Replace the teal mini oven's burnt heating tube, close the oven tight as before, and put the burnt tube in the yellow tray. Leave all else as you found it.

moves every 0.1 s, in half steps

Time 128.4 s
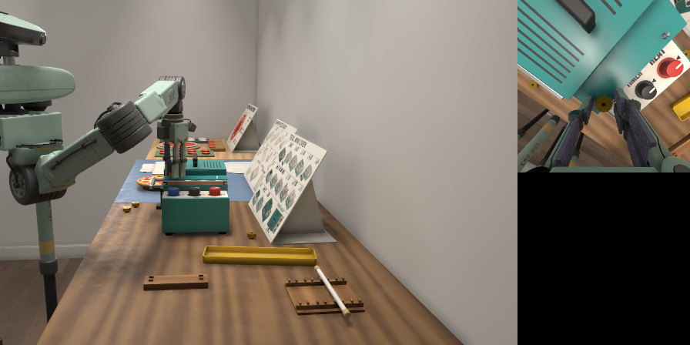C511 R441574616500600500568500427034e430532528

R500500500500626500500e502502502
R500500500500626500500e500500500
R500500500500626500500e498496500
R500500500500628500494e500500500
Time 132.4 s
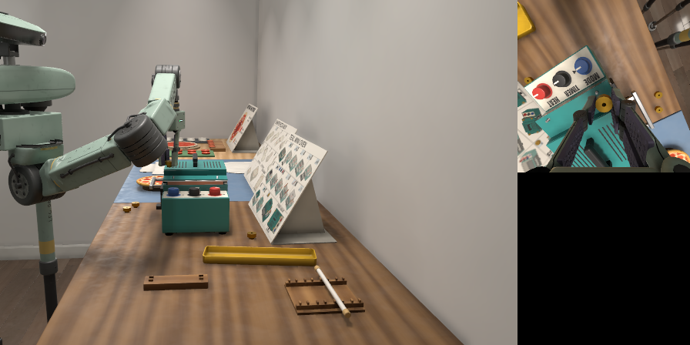C511 R436566618500600500411500545024e437539534

R408510543500594500500e460414517
R408524545500602502500e461422521
R414538542502606502500e491466532
R421548537502604502500e526512546
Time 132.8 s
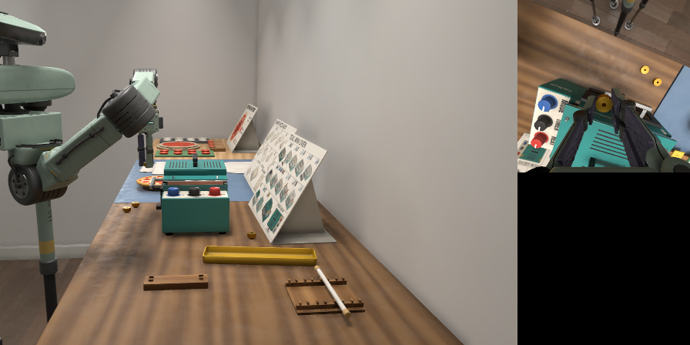C511 R418570627501600499460501592024e430524540

R427558534502606502500e547544555
R434568533502606502500e544542558
R442580528502608502500e542550558
R451588522502608502500e541560556
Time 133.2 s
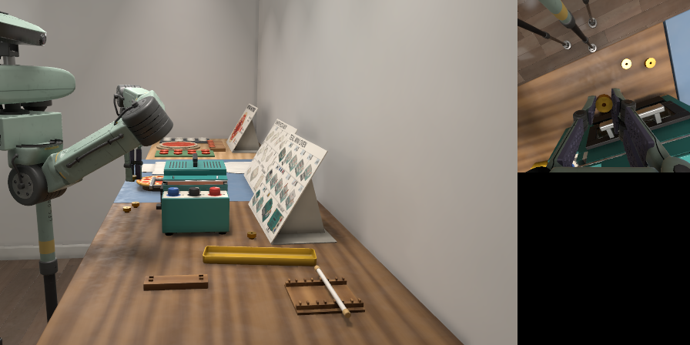C511 R404584634501600500533500594024e439532551

R462600516500606502500e539566550
R474604512500602500500e533566543
R485592507502580500500e522552525
R492578503502558500500e512532512
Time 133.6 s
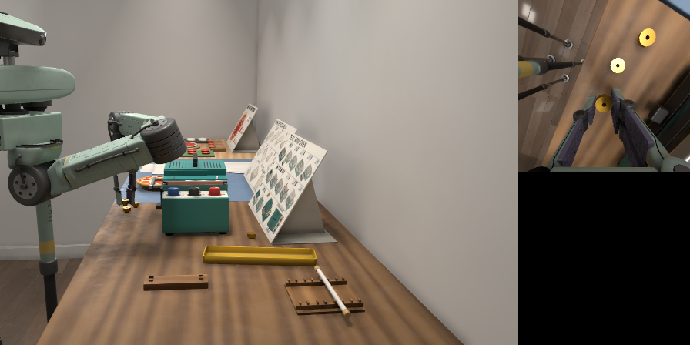C511 R398605637500600499586500552024e446545560

R498552500502530500500
R500536500
R500518500
hold
